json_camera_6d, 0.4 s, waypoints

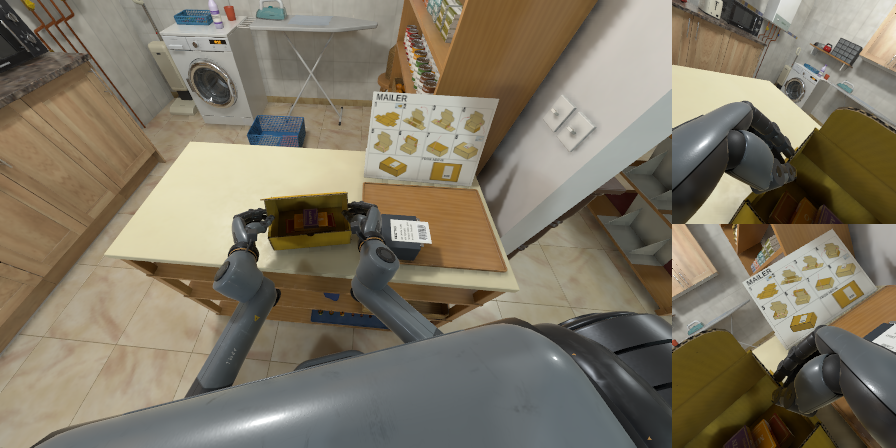R 38 -39 644, -63 -29 73, 72 -57 40, 5, tips 15 35 124, 24 58 125, 6 55 125, -14 62 120. L -196 -22 629, 46 -39 80, 86 42 -29, 5, tips 16 -35 124, 24 -58 125, 6 -55 125, -14 -59 120. Base. Head -12 55. Camera 1478, 0 -58 -82
{"right": {"position": [0.038, -0.039, 0.644], "rotation": [-0.296, -0.772, -0.562, 0.722, -0.566, 0.397], "gripper": 0.005, "thumb": [0.015, 0.035, 0.124], "index": [0.024, 0.058, 0.125], "middle": [0.006, 0.055, 0.125], "ring": [-0.014, 0.062, 0.120]}, "left": {"position": [-0.196, -0.022, 0.629], "rotation": [0.225, -0.819, -0.528, 0.857, 0.424, -0.294], "gripper": 0.005, "thumb": [0.016, -0.035, 0.124], "index": [0.024, -0.058, 0.125], "middle": [0.006, -0.055, 0.125], "ring": [-0.014, -0.059, 0.120]}, "base": [0.000, 0.000, 0.000], "head": [-0.209, 0.959]}

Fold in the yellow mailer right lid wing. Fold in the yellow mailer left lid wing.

{"right": {"position": [0.036, -0.038, 0.646], "rotation": [-0.299, -0.773, -0.560, 0.715, -0.570, 0.405], "gripper": 0.000, "thumb": [0.018, 0.047, 0.121], "index": [0.024, 0.046, 0.121], "middle": [0.006, 0.053, 0.124], "ring": [-0.014, 0.062, 0.121]}, "left": {"position": [-0.193, -0.025, 0.629], "rotation": [0.227, -0.820, -0.525, 0.852, 0.429, -0.301], "gripper": 0.011, "thumb": [0.015, -0.031, 0.124], "index": [0.025, -0.061, 0.125], "middle": [0.006, -0.058, 0.125], "ring": [-0.014, -0.063, 0.120]}, "base": [0.000, 0.000, 0.000], "head": [-0.212, 0.957]}
